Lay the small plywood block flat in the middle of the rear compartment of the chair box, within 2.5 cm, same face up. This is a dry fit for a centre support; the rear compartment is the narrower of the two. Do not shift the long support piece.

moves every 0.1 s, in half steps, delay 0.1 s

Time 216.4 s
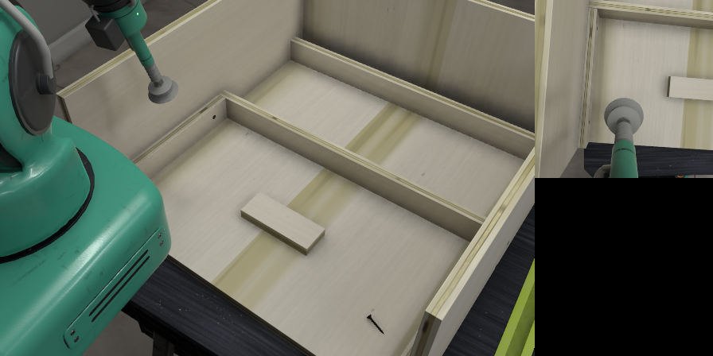C546 R460627413518597518587493452040e448492362

R502498498
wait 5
R514506490502506502500
R531516481504512506500
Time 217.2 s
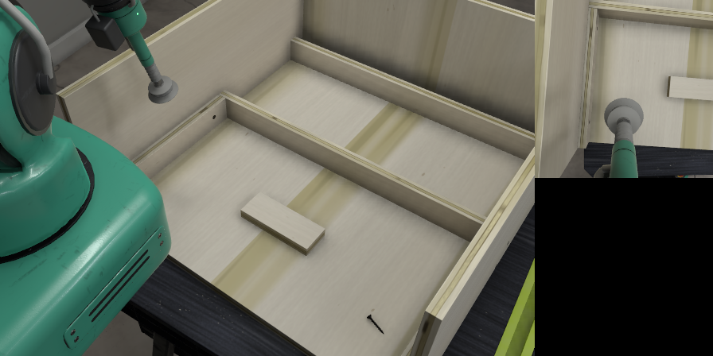C546 R460627413518597518587493451040e449492361

R551528468508518510500
R565540458512524514500
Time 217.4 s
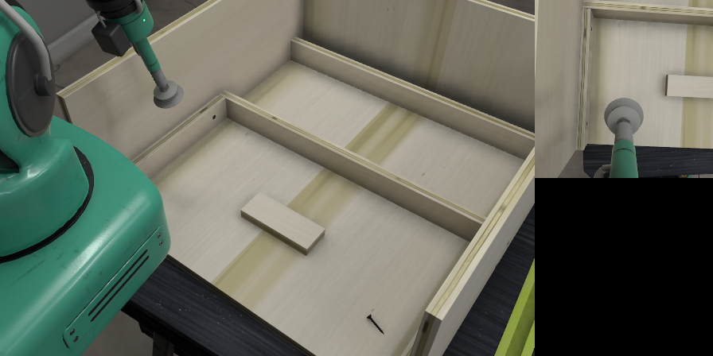C546 R465630411517597519584496446040e453493361

R570546452514528514500
R572550449512530512500
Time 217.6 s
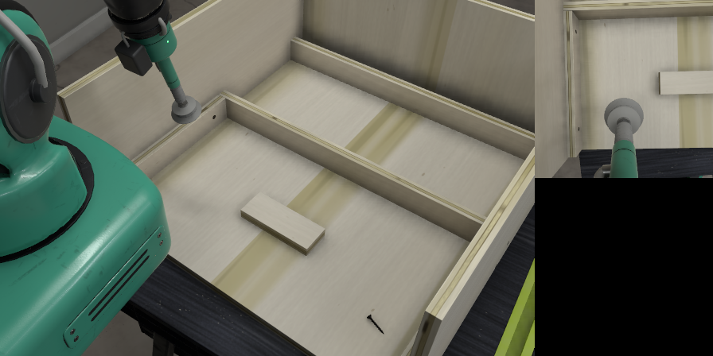C546 R472635406513597522578504438040e458497357

R564550454510528508500
R557548460510526502500
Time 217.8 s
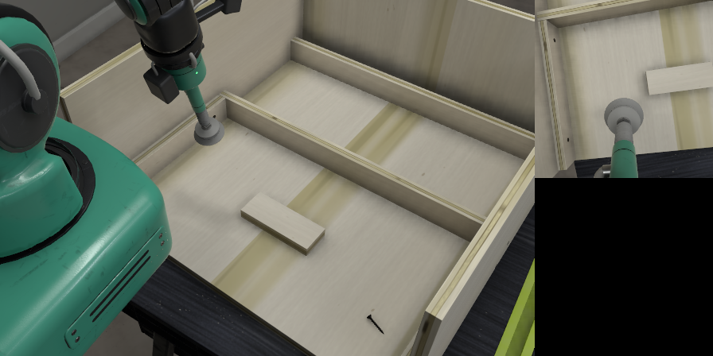C546 R480641400511596525570510430040e462503353

R547542468508522498500
R533530477504516498500
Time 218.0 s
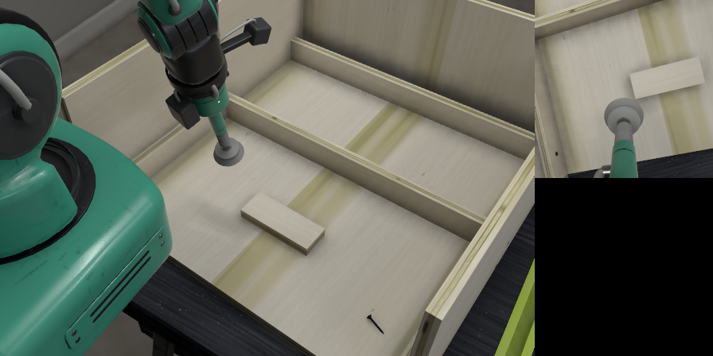C546 R486646397513595528564513424040e462510348

R522522485502512498500
R520518489502510498500
